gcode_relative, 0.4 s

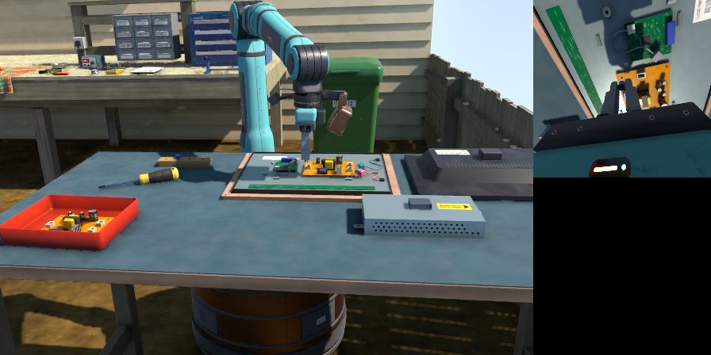R 492 178 925, 0 -3 -100, -100 2 0, 12. Base. Camera 1706 240 1296, -93 -13 -33, -12 99 -4

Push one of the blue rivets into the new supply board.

G91 G1 X-0.9 Y0.4 Z-8.3 A0.0 B0.0 C0.0 S0.1
